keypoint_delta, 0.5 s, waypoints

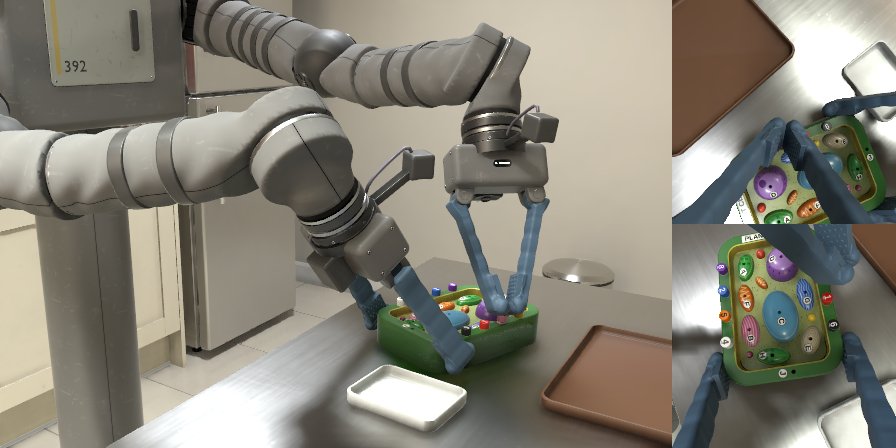R 81 290 663, 47 82 34, 58 0 -81, 111. L 173 257 660, 4 91 -42, -99 0 -10, 0. Camera 315, 0 26 97, 100 0 0

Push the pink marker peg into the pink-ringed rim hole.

R500500501493502509507500487 L499499501497499500506499500
